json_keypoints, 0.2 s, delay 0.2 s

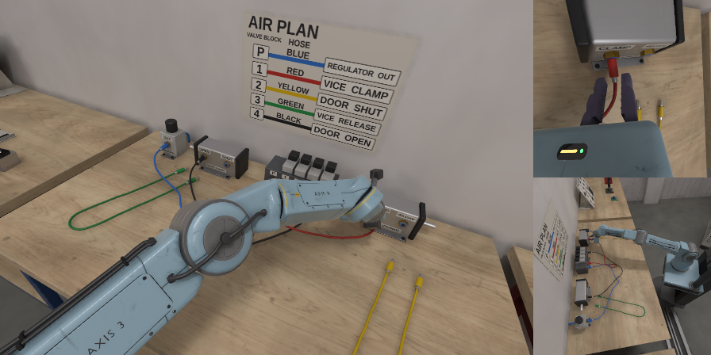R 911 -4 82, 74 -8 -66, 37 -78 51, 22. Base. Camera 326 -166 571, 56 57 -60, 76 -65 8
{"arm": {"points": [822.3, 5.9, 162.0, 903.7, 12.7, 71.6, 919.2, -20.0, 93.0]}, "base": [0.0, 0.0, 0.000]}

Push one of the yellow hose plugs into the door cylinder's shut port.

{"arm": {"points": [792.0, -35.3, 189.6, 862.9, -15.8, 91.1, 881.5, -62.0, 109.7]}, "base": [0.0, 0.1, 0.000]}
